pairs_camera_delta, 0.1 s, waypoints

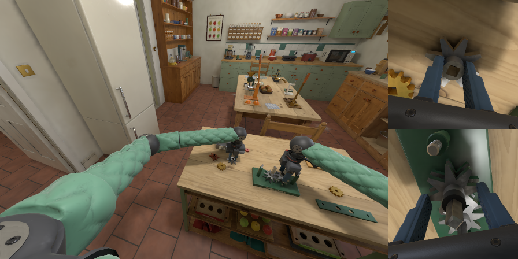R 483 241 714, 0 81 58, -29 56 -78, 57. L 255 194 881, 0 81 59, 99 6 -9, 25. Base. Camera 1498, -1 -81 -58

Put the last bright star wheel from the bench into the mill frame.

R: position x=+0 y=+0 z=-1 rotation rx=+0.1 ry=-0.2 rz=-0.5 | L: position x=+0 y=-2 z=-1 rotation rx=-0.4 ry=+0.0 rz=-0.6 grip=-25 | base forward=+0 left=+1 turn_left=+0.0
